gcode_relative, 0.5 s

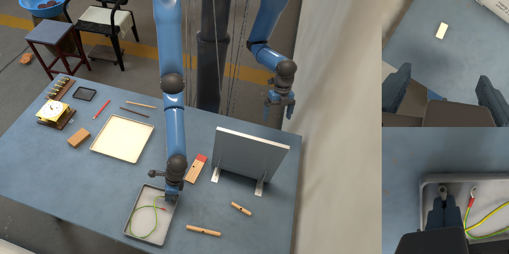R 638 -250 27, 21 -22 -95, 98 -3 22, 5. L 357 241 198, 34 1 -94, 3 -100 0, 94. Base. Camera 1028 -172 1094, -58 3 -82, 5 100 0

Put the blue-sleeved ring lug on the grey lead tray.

T1 G91 G1 X0.3 Y0.0 Z0.3 A0.0 B0.0 C0.0 S34.4
